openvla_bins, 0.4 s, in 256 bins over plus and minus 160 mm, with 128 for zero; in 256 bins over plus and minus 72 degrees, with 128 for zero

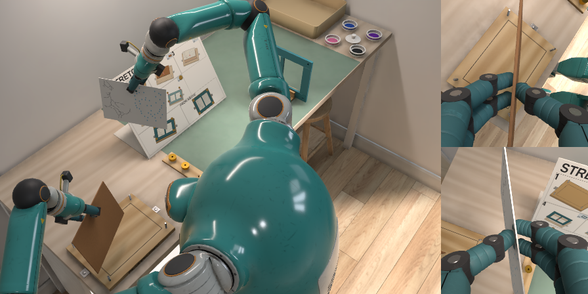R -246 -168 1260, -46 47 75, 31 -71 63, 0, tips 0 -7 144, 12 6 146, -12 6 146. L -337 173 1154, 26 31 92, 96 -5 -26, 0, tips 0 7 144, 12 -7 146, -12 -7 146. Base. Camera 1990, -2 -67 -74

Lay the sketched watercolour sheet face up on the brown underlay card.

128 128 128 128 128 128 0 128 128 128 128 128 128 128 128 128 145 130 159 128 150 144 0 128 128 128 128 128 128 128 128 128 128 128 128
